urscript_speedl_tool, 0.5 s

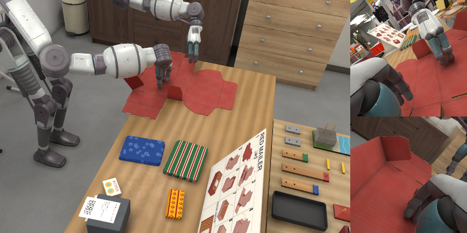R 13 1027 1417, 0 100 0, 28 0 96, 44, tips 22 23 153, 30 87 154, 6 87 154. L 164 987 1592, 2 97 -25, -5 25 97, 48, tips 20 -22 154, 30 -89 154, 6 -90 154. Base. Camera 1050, 5 66 75, 100 -8 0

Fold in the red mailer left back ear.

speedl(in_tool([0.000, -0.001, 0.002, 0.00, 0.00, 0.00]), a=5) # right
rq_move(194) # right
set_thumb([0.000, 0.000, 0.000]) # right
set_index([0.000, 0.000, 0.000]) # right
set_middle([0.000, 0.000, 0.000]) # right
speedl(in_tool([0.019, -0.068, -0.049, 0.00, 0.00, 0.00]), a=5) # left
rq_move(195) # left
set_thumb([0.001, -0.004, -0.002]) # left
set_index([0.000, 0.000, 0.000]) # left
set_middle([0.000, 0.000, 0.000]) # left
set_base([0.000, 0.000, 0.000])
